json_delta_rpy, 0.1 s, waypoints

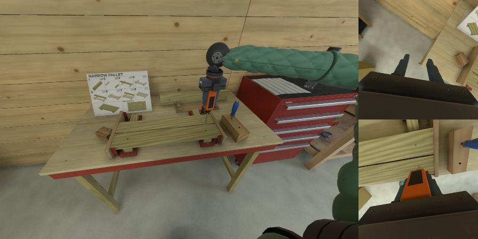R 629 -239 241, 0 0 -100, 7 -100 0, 42. L 499 661 303, 51 18 -84, 34 -94 0, 46. Base. Head -9 39. Camera 142 -11 551, 76 -12 -63, -16 -99 0

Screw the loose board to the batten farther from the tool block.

{"right": {"position": {"x": 8.1, "y": 54.5, "z": 1.7}, "rotation": {"roll": 0.0, "pitch": -0.1, "yaw": 0.0}, "grip": 0.29}, "left": {"position": {"x": 0.6, "y": 0.0, "z": 0.0}, "rotation": {"roll": 0.3, "pitch": -0.2, "yaw": -0.3}}, "base": {"forward": 0.1, "left": 0.0, "turn_left": 0.0}, "head": {"pan": 0.2, "tilt": 0.0}}
